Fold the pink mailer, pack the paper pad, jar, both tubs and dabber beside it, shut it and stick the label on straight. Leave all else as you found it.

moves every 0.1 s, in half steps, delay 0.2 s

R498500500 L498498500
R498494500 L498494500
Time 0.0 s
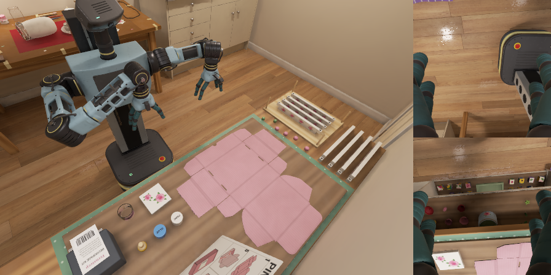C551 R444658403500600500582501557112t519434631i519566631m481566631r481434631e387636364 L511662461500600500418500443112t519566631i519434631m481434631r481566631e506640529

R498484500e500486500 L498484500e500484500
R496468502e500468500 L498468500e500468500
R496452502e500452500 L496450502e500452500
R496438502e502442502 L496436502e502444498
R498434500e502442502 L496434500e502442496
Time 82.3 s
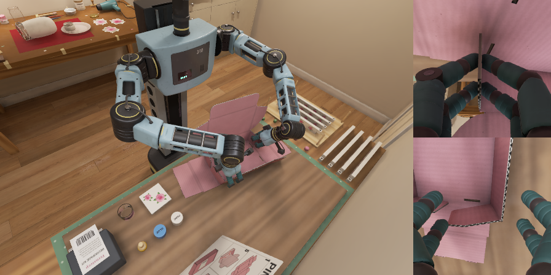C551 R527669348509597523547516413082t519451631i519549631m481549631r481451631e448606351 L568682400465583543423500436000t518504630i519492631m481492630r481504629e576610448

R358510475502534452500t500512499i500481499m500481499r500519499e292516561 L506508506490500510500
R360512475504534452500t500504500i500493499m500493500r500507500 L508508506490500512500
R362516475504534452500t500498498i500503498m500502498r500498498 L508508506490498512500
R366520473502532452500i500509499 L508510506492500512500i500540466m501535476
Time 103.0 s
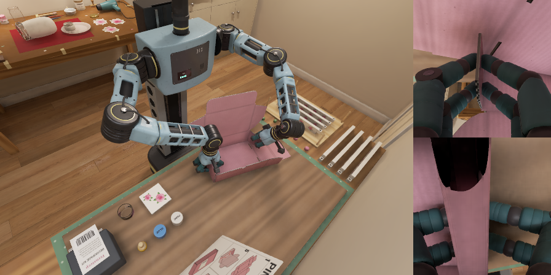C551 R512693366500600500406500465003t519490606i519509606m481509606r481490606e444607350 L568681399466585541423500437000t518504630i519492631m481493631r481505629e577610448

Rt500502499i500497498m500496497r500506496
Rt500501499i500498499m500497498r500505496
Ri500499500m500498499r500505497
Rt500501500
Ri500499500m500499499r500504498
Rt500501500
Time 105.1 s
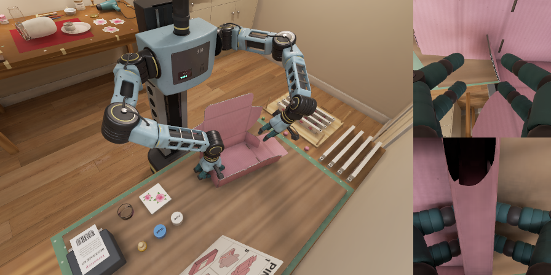C551 R513694358500600500412500452003t519490606i519509606m481509606r481490606e443607350 L577665396476595518417489446046t518532631i519470631m481470631r481531631e585597461

R512500442498470498500 L534506502462566500500r500502500e518506542
R508502462 L534508498462566500500
R504502482500490500500 L534510494460568498500
L532514490460568500500
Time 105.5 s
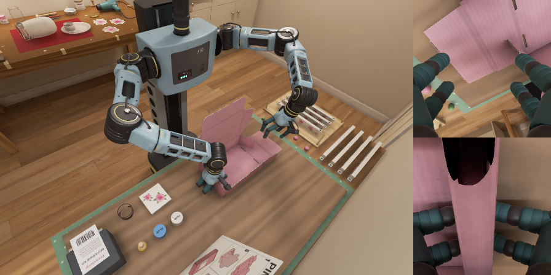C551 R515694345500600500424500436003t519490606i519509606m481509606r481490606e445608350 L583665397480598503403481486069t518543631i519457631m481458631r481543631e590597471

L532516490462566498500
L530516488462564500500
L530514488462564498500
L530514488462564500500
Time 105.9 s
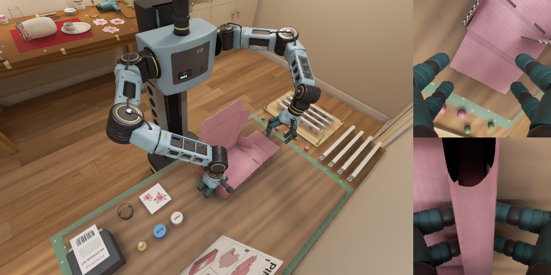C551 R516694343500600500426500432003t519490606i519509606m481509606r481490606e446608350 L588667395479597489406483528069t518543631i519457631m481458631r481543631e592600476

L528514488464560498500
L522512490472546500500
L514508494480530498500
L506504498488516500500
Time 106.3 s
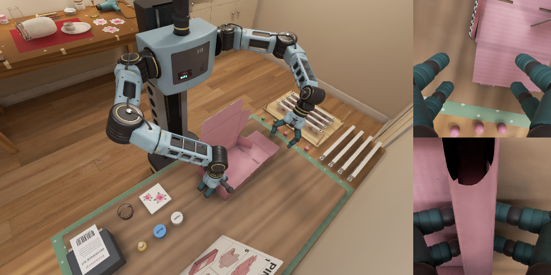C551 R516694343500600500426500432003t519490606i519509606m481509606r481490606e446608350 L593669393473593477423494564070t518543631i519457631m481457631r481543631e594606480

hold
hold
hold
Rt500508494i500485486m500485485r500516485
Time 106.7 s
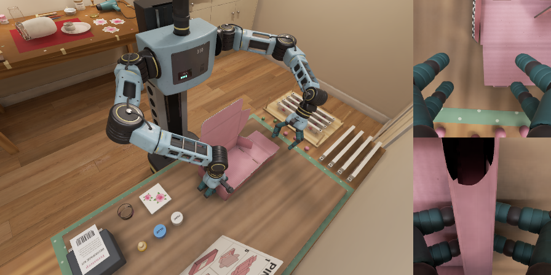C551 R516694343500600500426500432003t519490606i519509606m481509606r481490606e446608350 L595670392470591472433500574070t518543631i519457631m481457631r481543631e594608481

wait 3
L498498500
hold
hold
L498500500t500501500i500499500m500498500r500501500
Lt500507501i500493501m500493501r500507501
Lt500515501i500485501m500485501r500515501
Lt500520500i500480500m500480500r500520500
Lt500516499i500483499m500483499r500517499
Lm500489499
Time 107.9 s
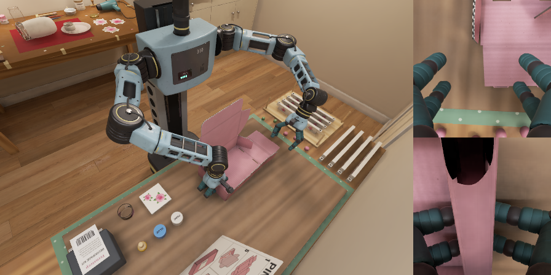C551 R516694343500600500426500432003t519490606i519509606m481509606r481490606e446608350 L595670392470591472433500574083t518550632i519451632m481451632r481549632e594608480

hold
Li500498500
hold
L496506498t500488500i500513500m500512500r500487500
